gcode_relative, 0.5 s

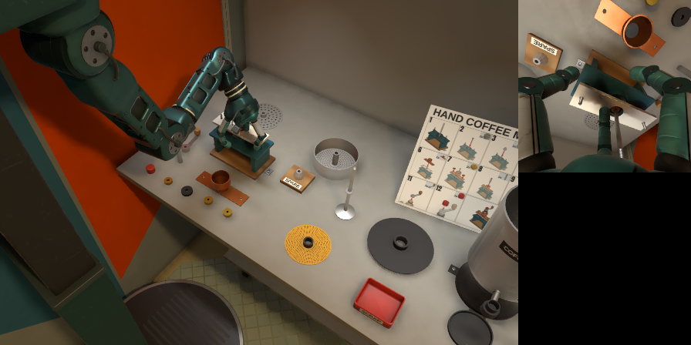R 460 29 911, 0 0 -100, -8 100 0, 77, tips 0 -47 152, 40 23 152, -41 24 152. Base. Camera -157 -611 1774, 48 45 -75, 67 -74 -2

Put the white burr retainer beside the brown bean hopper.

G91 G1 X46.4 Y3.7 Z-24.2 A0.0 B0.0 C0.0 S77.3
